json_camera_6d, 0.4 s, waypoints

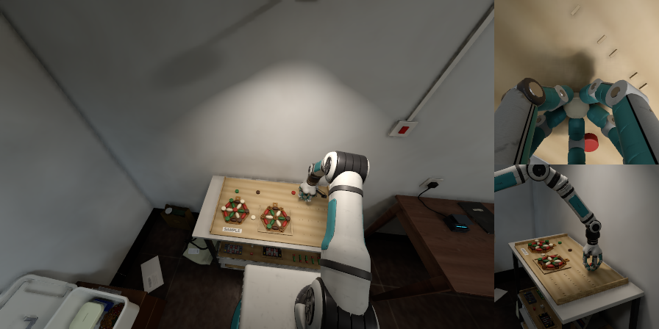R 377 210 1071, 0 70 71, -96 -19 19, 22, tips 0 -19 146, 18 -6 147, 11 15 146, -11 15 146, -18 -6 146. Base. Camera 954, 0 -70 -71
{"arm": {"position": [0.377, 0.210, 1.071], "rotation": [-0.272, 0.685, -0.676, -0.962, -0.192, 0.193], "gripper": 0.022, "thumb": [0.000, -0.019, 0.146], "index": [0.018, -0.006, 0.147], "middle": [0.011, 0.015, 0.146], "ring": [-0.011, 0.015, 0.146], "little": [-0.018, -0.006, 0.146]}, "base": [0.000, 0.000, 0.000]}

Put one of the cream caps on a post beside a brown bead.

{"arm": {"position": [0.331, 0.201, 1.031], "rotation": [-0.267, 0.683, -0.680, -0.964, -0.183, 0.194], "gripper": 0.007, "thumb": [0.000, -0.013, 0.143], "index": [0.009, -0.003, 0.141], "middle": [0.005, 0.008, 0.142], "ring": [-0.006, 0.008, 0.142], "little": [-0.010, -0.003, 0.142]}, "base": [0.000, 0.000, 0.000]}
